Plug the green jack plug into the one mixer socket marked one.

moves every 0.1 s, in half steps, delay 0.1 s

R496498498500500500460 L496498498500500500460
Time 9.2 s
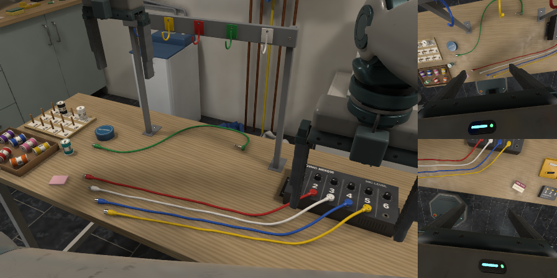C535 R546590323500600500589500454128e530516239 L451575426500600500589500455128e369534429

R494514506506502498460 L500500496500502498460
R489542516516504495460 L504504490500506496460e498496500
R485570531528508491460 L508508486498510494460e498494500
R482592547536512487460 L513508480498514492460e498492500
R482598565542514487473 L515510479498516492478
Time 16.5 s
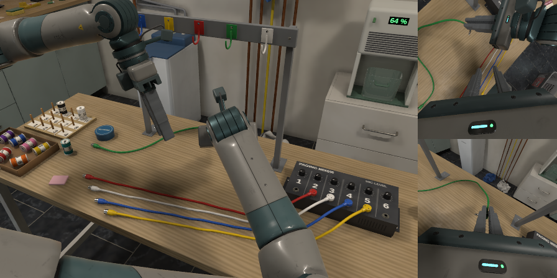C535 R508625421500565576600494505008e529602290 L475605399529594484540473412035e374559428

R418458429504454492500 L506528496
R412462435504456494500 L506524494
R410466441504458494500 L506522494
R414468449504462494500 L504520494
R421472457502466494500 L504520496
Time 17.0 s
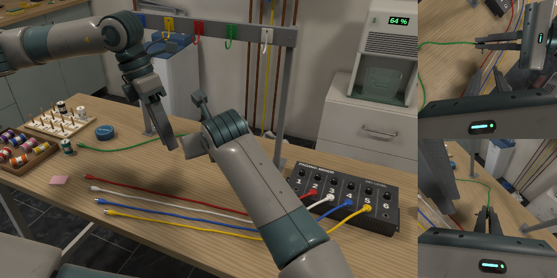C535 R492618408480563575593488534008e534595280 L477611398529594484540473413035e375563427

R439476470502474496500 L502516496
L500508498
R484492493
hold
hold
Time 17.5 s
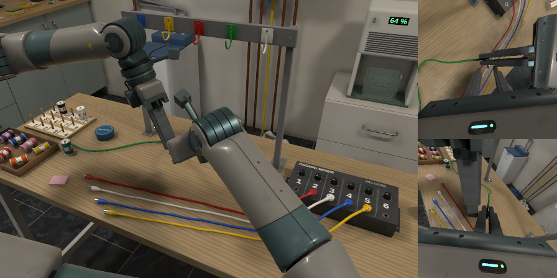C535 R484615404473563573589486544008e535593279 L477613397529594484540473412035e376564427

L502512496
L506526492
L508536490
L508532490
L504520494
hold
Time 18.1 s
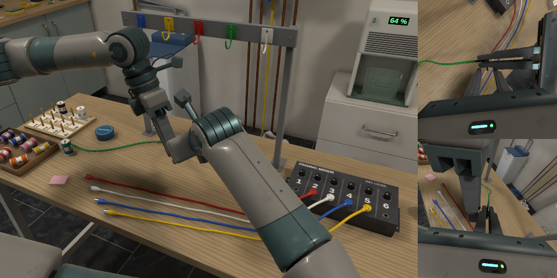C535 R484615404473563573589486544008e535593279 L479619396529594484540473412035e377567425

hold
hold
L498498500500500498466
hold
hold
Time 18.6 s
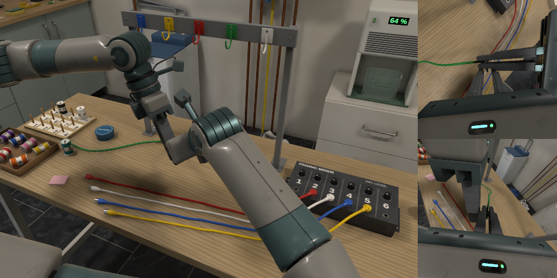C535 R484615404473563573589486544008e535593279 L480620396530594484540473412005e377567425

L496498500
hold
hold
R496498498500500500514
R498498498500500500511
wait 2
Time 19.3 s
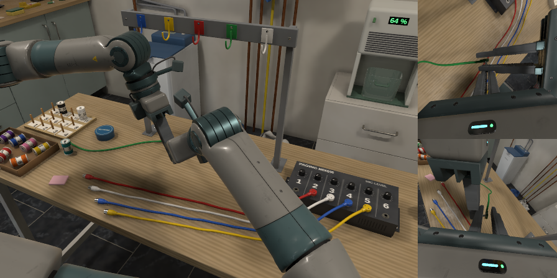C535 R484615404473562573589486544019e535593279 L479620396530594484540472412005e377568425

R498494496
R500490492
R503480480
R507470468
R509470466496498502500 L498498500502502498500
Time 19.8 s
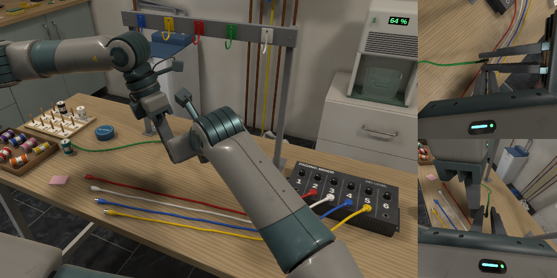C535 R485613401473562573589486544019e536591276 L480620396530594484540472412005e377568425

R509482476490496506500 L498502502508506494500
R506494490484492511500 L500506504514510488500
R504502498477492515500 L500510506519512485500
R506504502475490519500 L500510506521516483500
R506506500471488521500 L502512506523518481500
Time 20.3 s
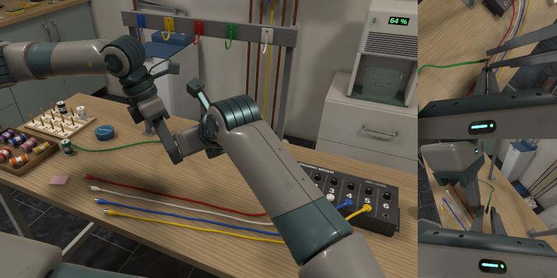C535 R487611399465568564587499549019e537586278 L480621397536593491532478408005e374568427

R510506500469488523500 L502514508527520477500
R512506502465486527500 L504516510531520475500
R514510502465486529500 L506514512531522473500
R514512504463486529500 L506512512533522473500
R512512502465486529500 L506512512531522473500
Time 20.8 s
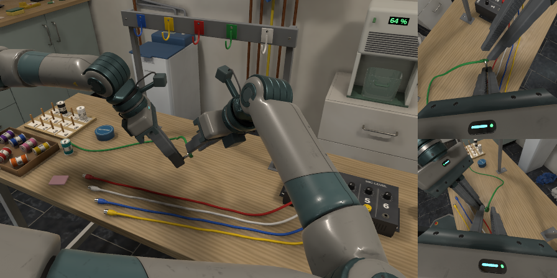C535 R490613399446572543579528554019e536586289 L481625400551586503515495401005e368572429

R510512502467486527500 L506512510531520475500
R508510500471488527500 L506510510527518477500
R506508500473488523500 L506508508525518479500
R504506500477490521500 L504506506523516481500
R502506500479490517500 L504506506521514483500
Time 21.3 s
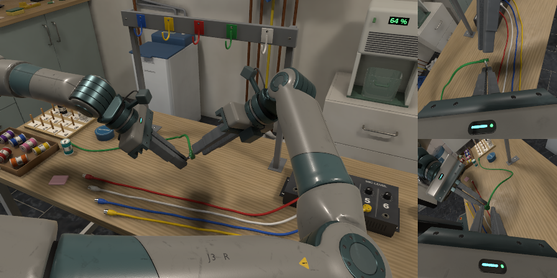C535 R493616400429567521566554552019e533588302 L483627402565575512502514401005e362577430

R500504500486494514500 L502504504514510486500
R498502500490496508500
L498498500
R498498498
hold
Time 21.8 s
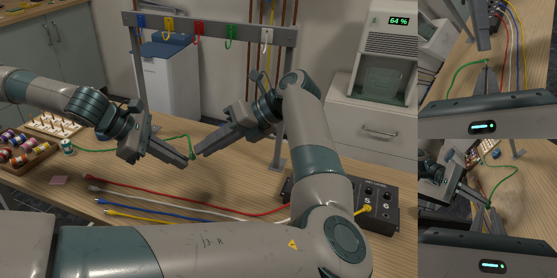C535 R493617400424564514561561550019e532588307 L484628402570571513498520402005e360579430

hold
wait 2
R486508504500500500508
R474520505
R468526507
R470524505500502498500
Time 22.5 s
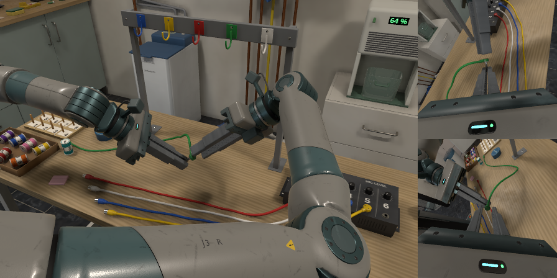C535 R490620401424564514561561550027e531590308 L484628402570571513498520402005e360579430

hold
hold
hold
hold
R496498500500500500473
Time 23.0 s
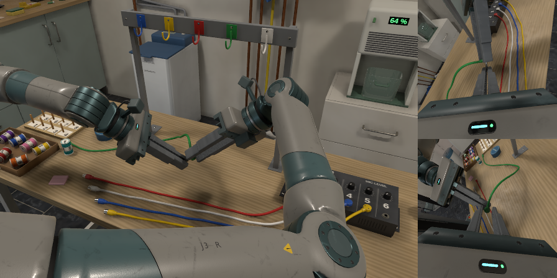C535 R488621401425564515562561549027e531591307 L484628402570571513498520402005e360579430

hold
hold
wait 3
L498498498500500500519
hold
hold
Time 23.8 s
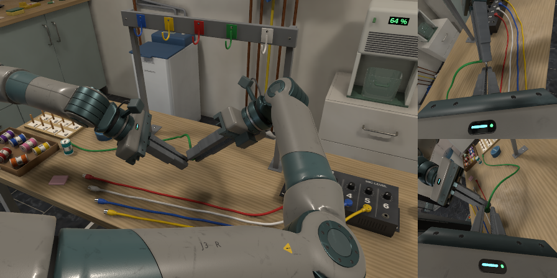C535 R488621401425564515562561549016e530591307 L484628402570571513498520402023e360579430

R498498498
L488490500
L474474497
R506498496500498496500 L458456493
R518498495500496490500 L446446490
R540500489499492480500 L444444488
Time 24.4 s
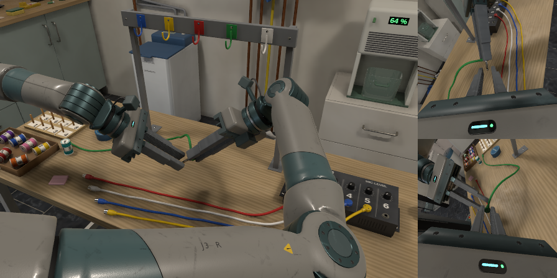C535 R489622401425565514562561550016e531590307 L480624402570571513498520402024e356576432

R561504486499490472500 L448450490
R577506481499486464500 L462462493
R589508477499486460500e514454510 L478478495
R599510475499484458500e514452506
R605508474497486458500
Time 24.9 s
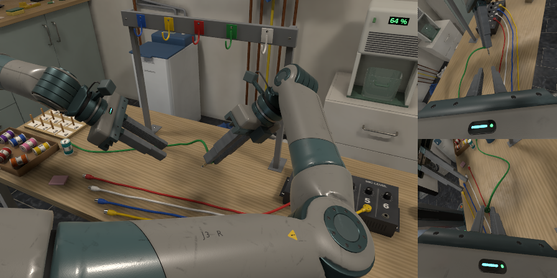C535 R503623398440580509570546555016e533582308 L471616400570571513498520402024e351572434

R609506474498484456500
R611502474498486456500
R611500474500484456500
R613498476500486456500
R613496478500484456500
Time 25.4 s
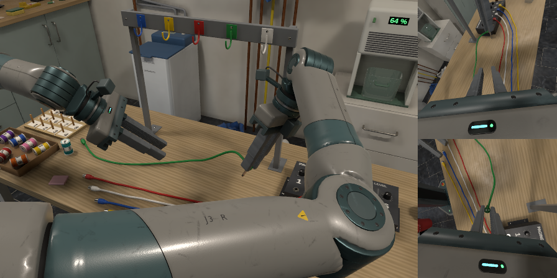C535 R527625393466594503574525563016e536574308 L471616400569571513498520402024e351572434

R611496480500486456500
R601498484499486460500
R584506489499488464500
R560518492499490472500
R532530495499494482500
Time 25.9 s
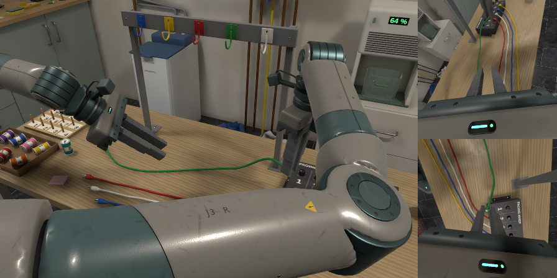C535 R548625390494600501571504570016e537571306 L471616400569571513498520402024e351572434

R512530496e498506500
hold
R498506500
hold
hold
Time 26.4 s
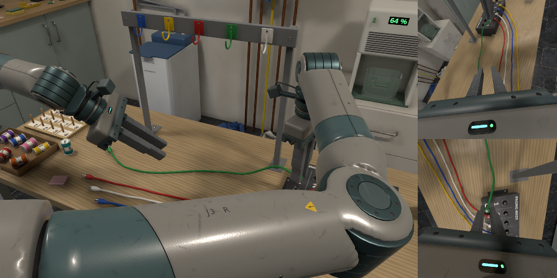C535 R552630389499600500570500572016e537571306 L471616400569571513498520402024e351572434

R496500498502500498500
R496504498
R498506498
R498508498
R498510500
R496512500
